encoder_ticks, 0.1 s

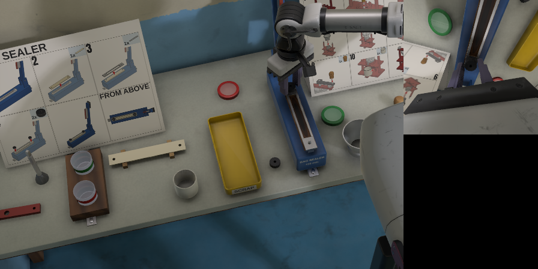R joints 30 94 -96 97 -87 83 -142, 745 162 94, 0 0 -100, -48 88 0, 32. Torso joints 656. Camera -313 453 1384, 60 -3 -80, -19 -98 -10
2394,3118,951,3151,1061,2991,428,32,656

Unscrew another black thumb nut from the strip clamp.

2393,3126,944,3152,1066,2984,761,32,656
